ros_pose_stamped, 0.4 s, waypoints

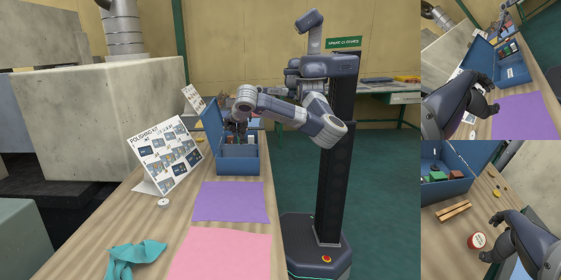R 390 -362 107, 0 0 -100, 94 33 0, 73, tips 15 3 124, 24 91 125, 6 91 125, -10 40 66, -21 39 59. L 384 411 269, 6 -17 -98, -32 93 -18, 36, tips 15 -21 124, 24 -72 125, 6 -72 126, -10 -40 66, -22 -39 59. Base. Camera 332 1308 603, 17 -92 -35, -98 -16 -8
right_pose: {position: {x: 0.3904, y: -0.3623, z: 0.1069}, orientation: {x: -0.577, y: -0.817, z: 0.001, w: 0.001}}
right_gripper: {position: 0.0725}
right_thumb: {thumb_x: 0.0146, thumb_y: 0.0031, thumb_z: 0.1239}
right_index: {index_x: 0.0236, index_y: 0.0906, index_z: 0.1254}
right_middle: {middle_x: 0.0059, middle_y: 0.0906, middle_z: 0.1249}
right_ring: {ring_x: -0.0097, ring_y: 0.0403, ring_z: 0.0657}
right_little: {little_x: -0.0210, little_y: 0.0394, little_z: 0.0593}
left_pose: {position: {x: 0.3839, y: 0.4112, z: 0.2694}, orientation: {x: -0.166, y: 0.982, z: -0.090, w: 0.014}}
left_gripper: {position: 0.0361}
left_thumb: {thumb_x: 0.0151, thumb_y: -0.0213, thumb_z: 0.1243}
left_index: {index_x: 0.0236, index_y: -0.0725, index_z: 0.1250}
left_middle: {middle_x: 0.0062, middle_y: -0.0723, middle_z: 0.1255}
left_ring: {ring_x: -0.0101, ring_y: -0.0400, ring_z: 0.0660}
left_little: {little_x: -0.0217, little_y: -0.0392, little_z: 0.0592}
base: {forward: 0.0000, left: 0.0000, turn_left: 0.000}

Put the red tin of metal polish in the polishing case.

right_pose: {position: {x: 0.3911, y: -0.3620, z: 0.0434}, orientation: {x: -0.576, y: -0.817, z: -0.003, w: 0.000}}
right_gripper: {position: 0.0726}
right_thumb: {thumb_x: 0.0148, thumb_y: 0.0035, thumb_z: 0.1239}
right_index: {index_x: 0.0236, index_y: 0.0908, index_z: 0.1254}
right_middle: {middle_x: 0.0058, middle_y: 0.0908, middle_z: 0.1249}
right_ring: {ring_x: -0.0098, ring_y: 0.0405, ring_z: 0.0656}
right_little: {little_x: -0.0215, little_y: 0.0392, little_z: 0.0587}
left_pose: {position: {x: 0.3838, y: 0.4113, z: 0.2694}, orientation: {x: -0.166, y: 0.982, z: -0.091, w: 0.014}}
left_gripper: {position: 0.0357}
left_thumb: {thumb_x: 0.0148, thumb_y: -0.0210, thumb_z: 0.1243}
left_index: {index_x: 0.0236, index_y: -0.0725, index_z: 0.1249}
left_middle: {middle_x: 0.0061, middle_y: -0.0717, middle_z: 0.1255}
left_ring: {ring_x: -0.0102, ring_y: -0.0400, ring_z: 0.0658}
left_little: {little_x: -0.0216, little_y: -0.0394, little_z: 0.0583}
base: {forward: 0.0001, left: 0.0002, turn_left: 0.000}
